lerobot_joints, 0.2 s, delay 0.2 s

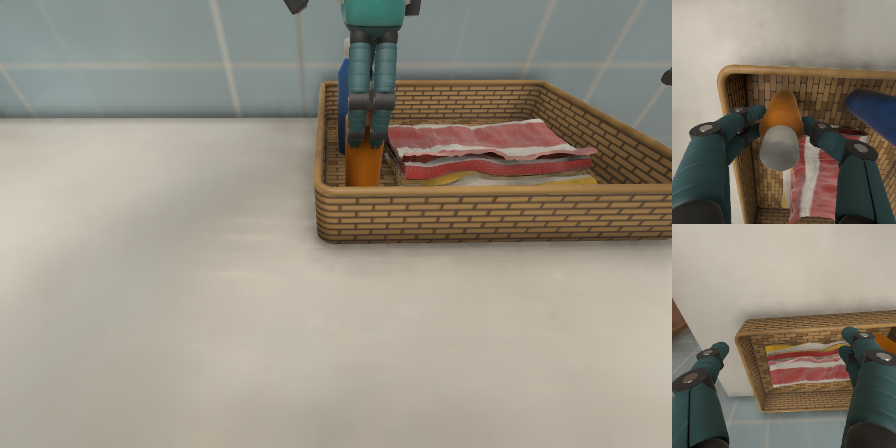R joints 60 84 -42 125 89 -90 -35, 387 -301 201, 15 0 -99, -1 100 0, 125, tips 0 -72 145, 12 71 146, -12 71 147. L joints 89 18 -69 62 -98 90 61, 511 -31 114, -2 1 -100, 100 0 -2, 37, tips 0 27 145, 12 -27 146, -12 -29 146. Torso joints 485. Base. Head 0 42. Camera 192 0 248, 74 0 -67, 0 -100 0
{"right_j1.pos": 60.3, "right_j2.pos": 83.9, "right_j3.pos": -41.9, "right_j4.pos": 125.1, "right_j5.pos": 89.4, "right_j6.pos": -90.0, "right_j7.pos": -34.5, "right_grip.pos": 99, "right_thumb_x.pos": 0.0, "right_thumb_y.pos": -71.6, "right_thumb_z.pos": 145.2, "right_index_x.pos": 11.5, "right_index_y.pos": 70.6, "right_index_z.pos": 146.5, "right_middle_x.pos": -11.5, "right_middle_y.pos": 70.6, "right_middle_z.pos": 146.6, "left_j1.pos": 89.5, "left_j2.pos": 18.1, "left_j3.pos": -69.3, "left_j4.pos": 62.4, "left_j5.pos": -97.6, "left_j6.pos": 90.4, "left_j7.pos": 61.4, "left_grip.pos": 30, "left_thumb_x.pos": 0.0, "left_thumb_y.pos": 26.6, "left_thumb_z.pos": 144.9, "left_index_x.pos": 11.5, "left_index_y.pos": -27.0, "left_index_z.pos": 146.3, "left_middle_x.pos": -11.5, "left_middle_y.pos": -28.5, "left_middle_z.pos": 146.2, "t1.pos": 485.1, "forward.pos": 0.0, "left.pos": 0.0, "turn_left.pos": 0.0, "pan.pos": 0.0, "tilt.pos": 42.1}

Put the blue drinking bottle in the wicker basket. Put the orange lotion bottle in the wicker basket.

{"right_j1.pos": 60.3, "right_j2.pos": 83.9, "right_j3.pos": -41.9, "right_j4.pos": 125.1, "right_j5.pos": 89.4, "right_j6.pos": -90.0, "right_j7.pos": -34.5, "right_grip.pos": 99, "right_thumb_x.pos": 0.0, "right_thumb_y.pos": -71.3, "right_thumb_z.pos": 145.4, "right_index_x.pos": 11.5, "right_index_y.pos": 69.9, "right_index_z.pos": 146.5, "right_middle_x.pos": -11.5, "right_middle_y.pos": 70.5, "right_middle_z.pos": 146.7, "left_j1.pos": 89.4, "left_j2.pos": 17.9, "left_j3.pos": -69.4, "left_j4.pos": 62.2, "left_j5.pos": -97.7, "left_j6.pos": 90.2, "left_j7.pos": 61.4, "left_grip.pos": 18, "left_thumb_x.pos": 0.0, "left_thumb_y.pos": 15.2, "left_thumb_z.pos": 141.8, "left_index_x.pos": 11.5, "left_index_y.pos": -19.9, "left_index_z.pos": 144.9, "left_middle_x.pos": -11.5, "left_middle_y.pos": -17.7, "left_middle_z.pos": 143.3, "t1.pos": 485.2, "forward.pos": 0.0, "left.pos": 0.1, "turn_left.pos": 0.0, "pan.pos": 0.0, "tilt.pos": 42.1}
